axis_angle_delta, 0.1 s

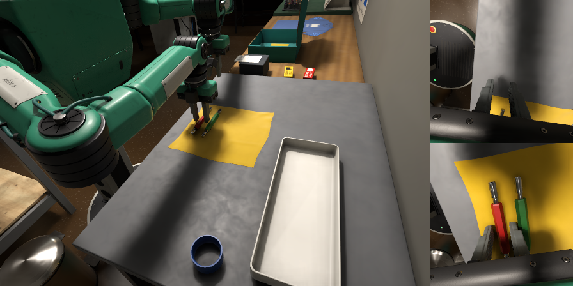R 457 22 19, 0 0 -100, 100 0 0, 27. L 433 200 88, 0 1 -100, 100 1 0, 25. Camera 767 -495 417, -36 67 -65, 92 39 -10

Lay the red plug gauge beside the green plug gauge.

right position: 0.0 0.0 0.0; rotation: 0.90 -0.43 0.04 0.1; gripper: 2.9
left position: 0.0 0.0 0.0; rotation: 0.97 0.09 -0.21 0.1
